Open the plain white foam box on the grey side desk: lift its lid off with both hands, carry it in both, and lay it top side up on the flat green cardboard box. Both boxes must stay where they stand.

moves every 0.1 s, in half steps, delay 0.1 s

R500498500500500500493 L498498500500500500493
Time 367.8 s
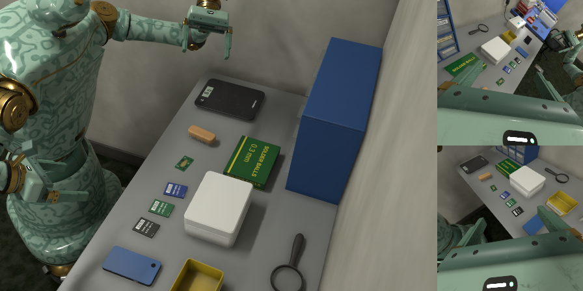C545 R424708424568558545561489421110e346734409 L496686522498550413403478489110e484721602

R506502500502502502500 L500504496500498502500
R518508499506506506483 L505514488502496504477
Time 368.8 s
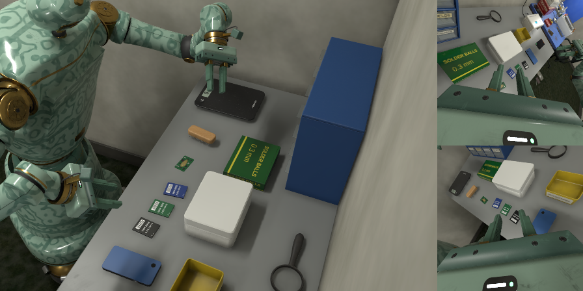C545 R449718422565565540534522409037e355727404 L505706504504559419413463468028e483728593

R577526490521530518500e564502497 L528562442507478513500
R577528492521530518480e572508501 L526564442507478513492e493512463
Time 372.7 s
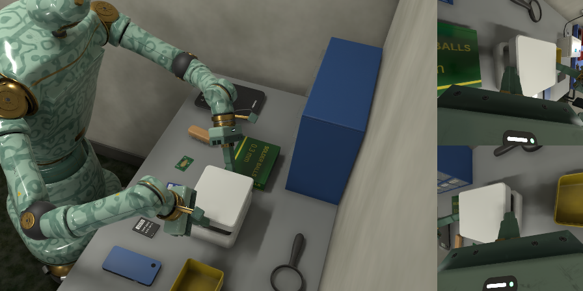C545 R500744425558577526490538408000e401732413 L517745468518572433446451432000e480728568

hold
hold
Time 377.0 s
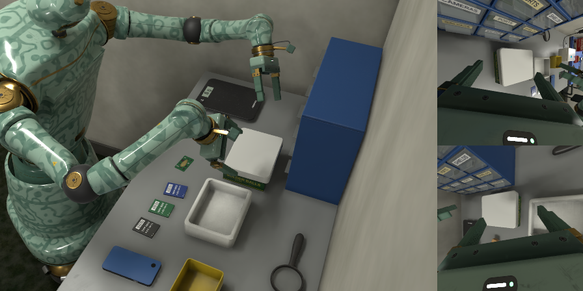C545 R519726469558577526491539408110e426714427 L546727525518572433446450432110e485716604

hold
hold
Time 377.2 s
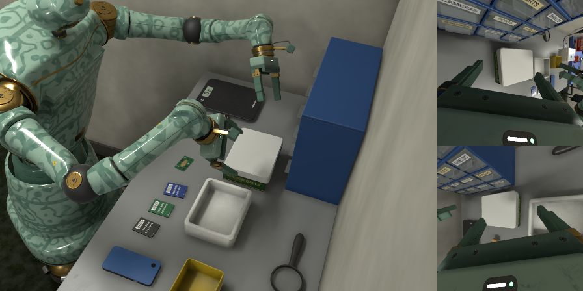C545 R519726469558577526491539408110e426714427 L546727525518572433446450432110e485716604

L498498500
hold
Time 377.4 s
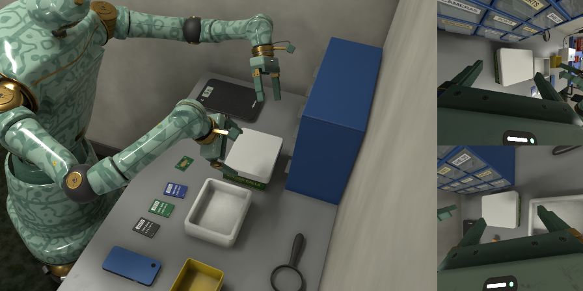C545 R519726469558577526491539408110e426714427 L546727525518572433446450432110e485716604

hold
hold
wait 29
done
